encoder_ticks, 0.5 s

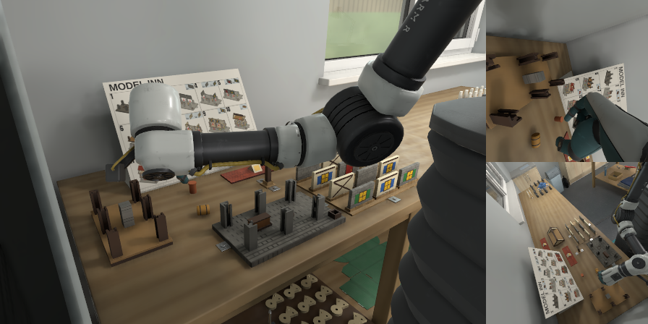R joints 6 24 86 -25 -92 40, 352 -519 110, -46 -32 -83, 58 -82 -1, 18, tips 15 24 124, 15 70 125, 6 43 75, -10 40 66, -21 39 60. Torso joints 463. Base. Camera 358 101 400, -22 -89 -40, -97 24 -2
2115,2318,3027,1765,1006,2499,18,15,24,124,15,70,125,6,43,75,-10,40,66,-21,39,60,463,0,0,2048

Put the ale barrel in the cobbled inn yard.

2225,2321,2814,1773,846,2691,18,15,25,124,15,70,125,6,43,75,-10,40,66,-21,39,60,463,0,0,2048
